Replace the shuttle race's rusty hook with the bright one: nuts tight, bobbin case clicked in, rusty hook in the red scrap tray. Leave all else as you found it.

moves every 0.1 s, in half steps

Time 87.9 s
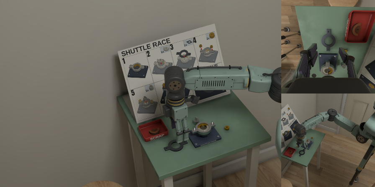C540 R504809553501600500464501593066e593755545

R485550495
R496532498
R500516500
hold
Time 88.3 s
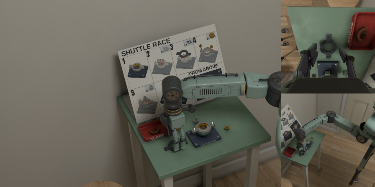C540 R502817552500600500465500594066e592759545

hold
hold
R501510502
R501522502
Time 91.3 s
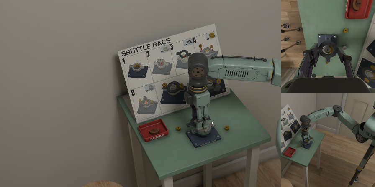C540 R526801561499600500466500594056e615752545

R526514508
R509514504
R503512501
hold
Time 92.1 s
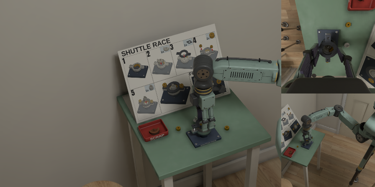C540 R529805562500600500466500594056e618753545

R500516500
R500514500
R500514500
R498512501500498500500
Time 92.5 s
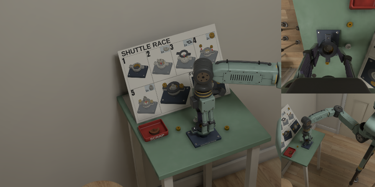C540 R529808562500600500466500594056e618755545

R500508500
R500502500
hold
hold
R500500500500500500510
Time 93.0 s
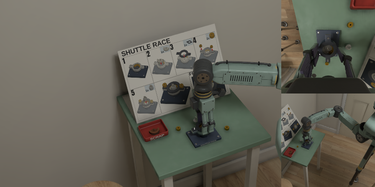C540 R529809562500600500465500594056e618756545

hold
hold
hold
hold
hold
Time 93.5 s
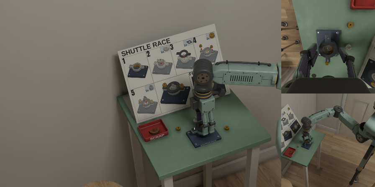C540 R529809562500600500465500594066e618756545

R500484500500500500460
R497468502500498500460
R478466510500486500460e477482500
R456476520500470500464e453486502
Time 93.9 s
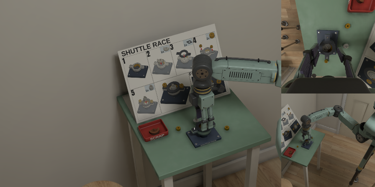C540 R528804563500600500461500592052e615754545

R440490528500446500500e435496503
R435504528500428500500e428508502
R438518529500422500500e433514499
R438530529501416502500e436518497
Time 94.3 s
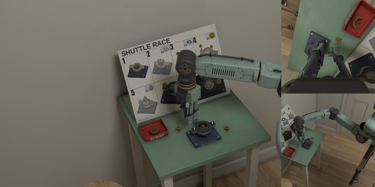C540 R514804569501600499422501563024e600754545

R450542522501418502500
R465550515503426501500
R481544511503444501500
R493530504501464502500
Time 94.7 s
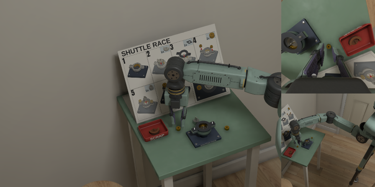C540 R506813573501600499401501515024e591760545

R498516501501482502500
hold
hold
hold
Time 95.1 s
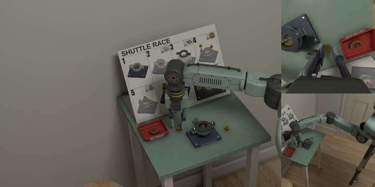C540 R506815573500600500400500507024e591762545

R500514500
R500528500e503508501
R500530500
R500520500
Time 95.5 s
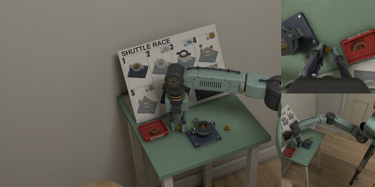C540 R506820573500600500400500507024e592763545

R502512499
hold
R500500500
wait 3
R500500500500500500484
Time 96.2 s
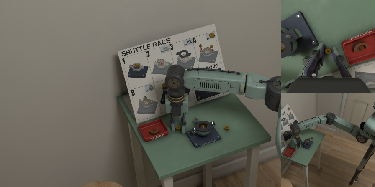C540 R506821573500600500400500507024e592764545

hold
hold
hold
hold
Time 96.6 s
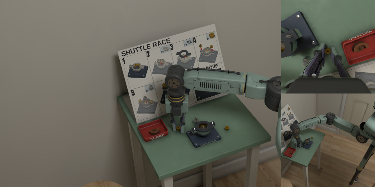C540 R506821573500600500400500507016e592764545

hold
hold
hold
R500492500500496500500
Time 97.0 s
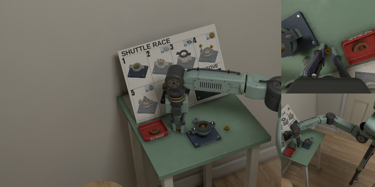C540 R506821573500600500400500506015e592764545

R500478500500486500500
R503458498500468500500
R506438494500452500500
R516426484500442500500e518460499
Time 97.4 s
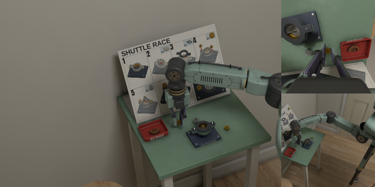C540 R507810572500600500402500478015e592761545

R529422470500436500500e532458500
R542440457500436500500e549472502
R554466449499436498500e559490503
R551492452497436499500e555504503
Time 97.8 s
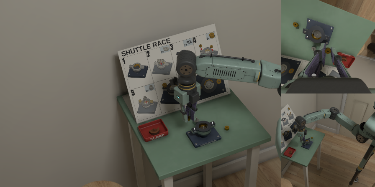C540 R517799562500600501424500435015e603754545

R537510465497436499500e540510502
R519518480497448499500
R507520492499462498500
R502514499500478500500
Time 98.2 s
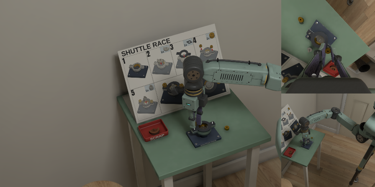C540 R521803559500600500452500413015e609757546

R500506500
hold
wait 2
R499502498
R499508498
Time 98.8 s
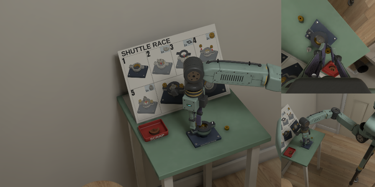C540 R520803558500600500453500412015e609758546

R500514500
R500516500
R500514500
R500508500
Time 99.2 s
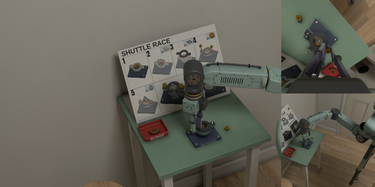C540 R521806558500600500453500412015e609759546

hold
hold
R500502500500546500500e502492499
R499502498500592500500
R500502500500610500500e502492499
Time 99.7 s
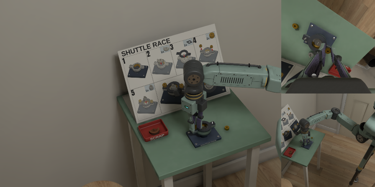C540 R521806558500600500426500432015e609758546

R500502500500612500500
R500502500500612500500e497490499
R499502498498612501500
R501502497498610501500e502488499
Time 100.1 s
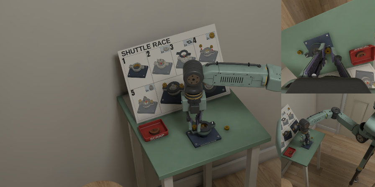C540 R520806559500600501400500510015e609757546

R501502497500612500500
R501502497499608498500e499488498
R501502497497608499500
R501502497498610501500e499488498
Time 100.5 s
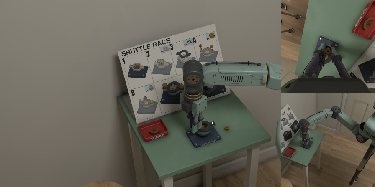C540 R520806559500600501441500580015e609754545

R501502497498612501500
R501502497500610500500e501484497
R500502496500610500500
R500502496498612501500e501486497
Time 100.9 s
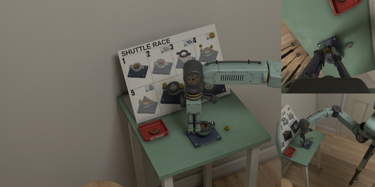C540 R520806559500600501520499598015e610751545

R500502496498612501500
R500502496498610501500e496484498
R500500496498610501500
R500500496498612501500e498482497
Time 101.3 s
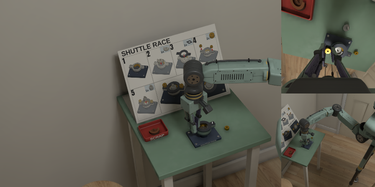C540 R521806559500600501586500551015e610748544

R498500497498612501500
R498500497498610501500e497478495
R498500497498610501500
R498500497498610501500e499478494
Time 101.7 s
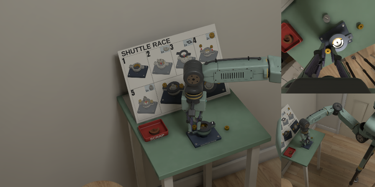C540 R521806559500600500595500469015e610743543

R498500497500610500500
R498500497500612500500e493474492
R496500498500604500500
R497500499500576500500
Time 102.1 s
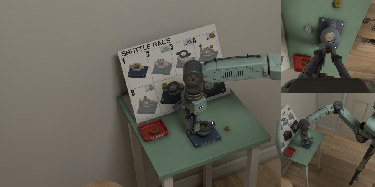C540 R521807559500600500543500410015e609738542

R499500498500542500510
R499500498500520500509
R499500498498508501500
Re501494497
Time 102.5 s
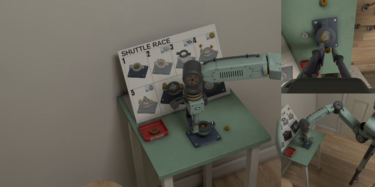C540 R520807558500600500523500403024e609737541

hold
hold
hold
hold
hold
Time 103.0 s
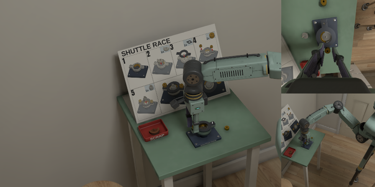C540 R521807558500600499523499403024e609737541

R500500500502454499500
R500500500500408500500e502522508
R500502500500392500500
R498500501500388500500e504522507
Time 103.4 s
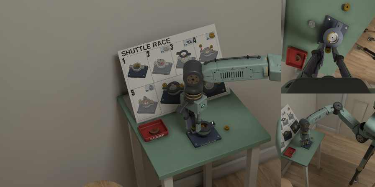C540 R521807558500600500577500437024e609740542

R500502500500388500500
R500500500500390500500e503520505
R500502500500390500500
R500500500500390500500e500518504
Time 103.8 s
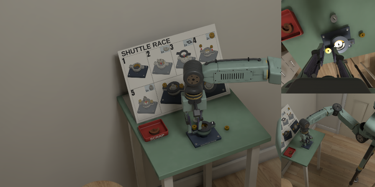C540 R520807558500600500599500515024e610745544

R500500500500390500500
R500498500500390500500e498516504
R499500498500390500500
R500500500502390499500e499514503
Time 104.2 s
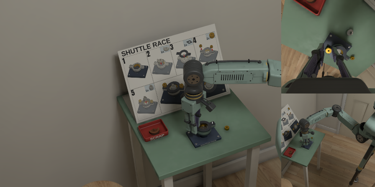C540 R521806558500600500556500583024e610750545

R500500500502390499500
R500502500500388500500e499514503
R500502500500390500500
R500500500500390500500e497510502
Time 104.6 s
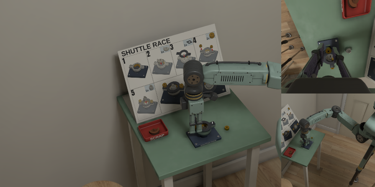C540 R521807558500600500475500597024e610753545

R499500498500390500500
R500500500500390500500e497510502
R500500500500388500500
R501500502500392500500e498508501
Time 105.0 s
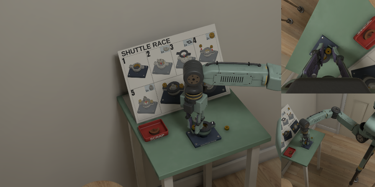C540 R520807558500600500411500546024e610756546

R500500500500388500500
R500500500500390500500e498508501
R500500500500390500500
R500500500500388500500e498508501
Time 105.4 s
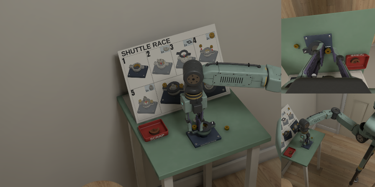C540 R521806558500600500406500466024e609758546

R500500500500390500500
R500500500500394500500e500504500
R500502500500424500500
R500500500500458500483
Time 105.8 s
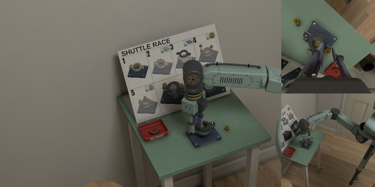C540 R520807558500600500447500415024e609759546

R500500500500480500500
R500500500500492500500
hold
hold
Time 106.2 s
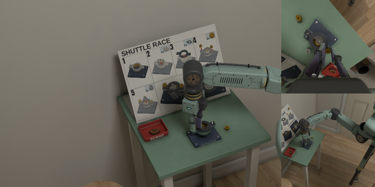C540 R521807559500600500453500412015e609759546

hold
hold
R500500500500546500500
R500500500500592500500e500494500
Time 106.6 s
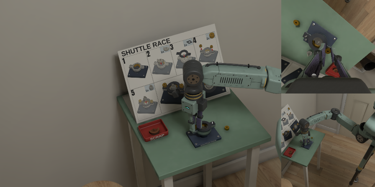C540 R520807559500600500433500426015e609760546

R499500498500610500500e502488499
R499500498500608500500
R499500498500610500500e502492499
R501500497500612500500
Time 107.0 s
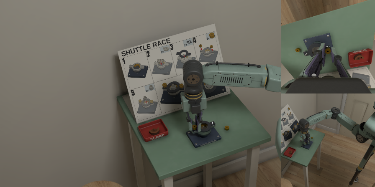C540 R520807559500600500400500500015e609757546

R501500497500610500500e503484498
R501500497500610500500
R501500497500610500500
R501500497500610500500e499488498
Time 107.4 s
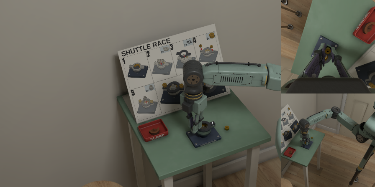C540 R520807559500600501433500575015e609755546

R501500497498608501500
R501500497498608501500e499486498
R501500497500608500500
R500500496500612500500e501484497
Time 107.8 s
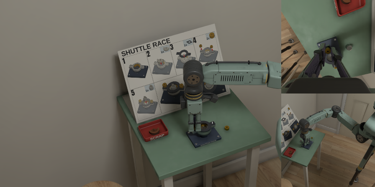C540 R521807559500600501510499600015e610752545

R500500496498610501500
R500500496498610501500e502482496
R500498496498610501500
R500498496498610501500e498482497
